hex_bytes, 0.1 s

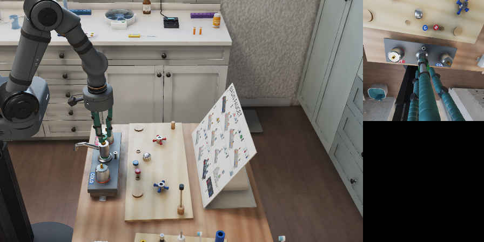R -255 926 1130, 0 100 0, 82 0 -57, 32. Base. Camera 1093, 2 60 80, 100 -4 0

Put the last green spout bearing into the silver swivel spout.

7F480184E800800800CA0800800800
